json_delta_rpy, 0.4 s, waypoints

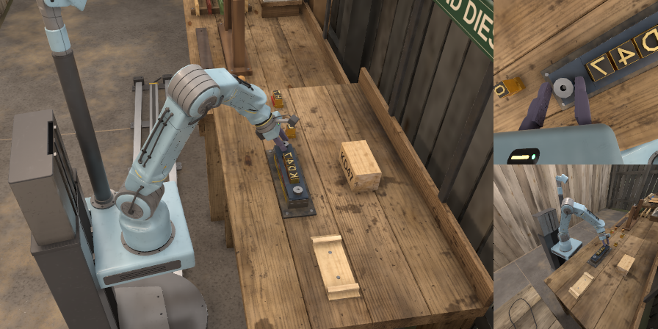R 518 75 73, 50 -26 -83, -44 -90 1, 37. Base. Camera 81 -1012 1084, 21 70 -68, 96 -28 0

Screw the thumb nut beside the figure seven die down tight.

{"arm": {"position": {"x": 6.0, "y": -3.5, "z": -1.0}, "rotation": {"roll": 9.6, "pitch": 18.1, "yaw": 16.9}}, "base": {"forward": -0.1, "left": 0.0, "turn_left": 0.0}}
